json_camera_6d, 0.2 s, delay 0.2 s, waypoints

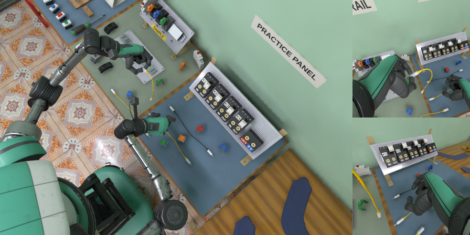R -53 -8 1059, 12 -28 95, 98 18 -7, 11, tips 18 28 107, 18 66 107, 6 44 75, -10 40 66, -22 39 59. L -119 -178 958, 31 62 72, -76 61 -20, 1, tips 17 -35 106, 19 -55 108, 7 -45 63, -10 -43 56, -22 -42 51. Base. Camera 1125, 0 -30 -95
{"right": {"position": [-0.053, -0.008, 1.059], "rotation": [0.156, -0.942, -0.299, 0.980, 0.185, -0.071], "gripper": 0.011, "thumb": [0.018, 0.028, 0.107], "index": [0.018, 0.066, 0.107], "middle": [0.006, 0.044, 0.075], "ring": [-0.010, 0.040, 0.066], "little": [-0.022, 0.039, 0.059]}, "left": {"position": [-0.119, -0.178, 0.958], "rotation": [0.564, 0.484, -0.669, -0.764, 0.614, -0.199], "gripper": 0.001, "thumb": [0.017, -0.035, 0.106], "index": [0.019, -0.055, 0.108], "middle": [0.007, -0.045, 0.063], "ring": [-0.010, -0.043, 0.056], "little": [-0.022, -0.042, 0.051]}, "base": [0.000, 0.000, 0.000]}

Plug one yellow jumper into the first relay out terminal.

{"right": {"position": [-0.053, -0.008, 1.059], "rotation": [0.151, -0.940, -0.305, 0.980, 0.183, -0.076], "gripper": 0.012, "thumb": [0.018, 0.028, 0.107], "index": [0.017, 0.065, 0.108], "middle": [0.006, 0.043, 0.075], "ring": [-0.010, 0.040, 0.066], "little": [-0.021, 0.039, 0.060]}, "left": {"position": [-0.094, -0.173, 0.902], "rotation": [0.529, 0.439, -0.726, -0.771, 0.606, -0.195], "gripper": 0.000, "thumb": [0.018, -0.036, 0.105], "index": [0.020, -0.052, 0.106], "middle": [0.007, -0.044, 0.064], "ring": [-0.010, -0.044, 0.056], "little": [-0.021, -0.041, 0.052]}, "base": [0.000, 0.000, 0.000]}
